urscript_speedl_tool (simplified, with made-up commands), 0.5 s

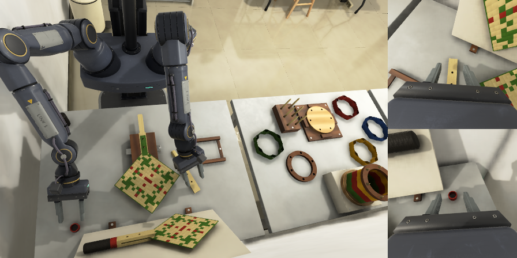R -237 884 80, 9 61 -78, -99 0 -12, 54. L 171 887 226, 35 77 -54, -84 0 -54, 54. Base. Camera 942, 17 88 44, 98 -19 0

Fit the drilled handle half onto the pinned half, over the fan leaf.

right: speedl(in_tool([0.000, 0.000, 0.000, 0.00, 0.00, 0.00]), a=5)
right: rq_move(131)
left: speedl(in_tool([-0.029, 0.003, 0.070, 0.00, 0.00, 0.00]), a=5)
left: rq_move(130)
set_base([0.000, 0.000, 0.000])
